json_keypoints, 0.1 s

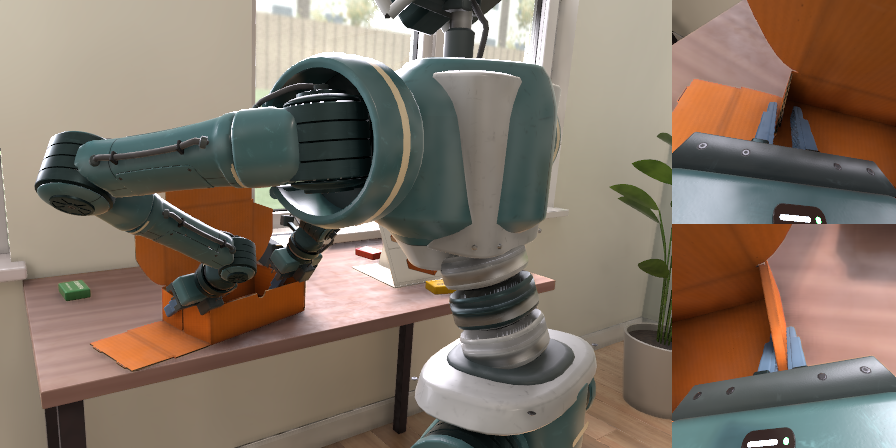R 488 -121 27, 57 0 -82, -1 -100 0, 9. L 512 111 41, 79 4 -61, 5 -100 -1, 21. Base. Camera -316 641 410, 63 -75 -20, -76 -65 4
{"right": {"points": [418.8, -120.8, 125.3, 487.7, -106.2, 27.0, 487.6, -135.4, 26.9]}, "left": {"points": [416.5, 106.0, 114.1, 512.6, 90.8, 40.9, 510.7, 131.4, 41.3]}, "base": [0.0, 0.0, 0.000]}

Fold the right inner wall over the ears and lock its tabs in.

{"right": {"points": [418.8, -119.3, 106.4, 489.0, -100.6, 8.4, 488.4, -144.2, 9.4]}, "left": {"points": [411.5, 104.7, 119.3, 509.8, 86.9, 48.6, 507.1, 134.8, 49.1]}, "base": [-0.1, 0.1, 0.000]}
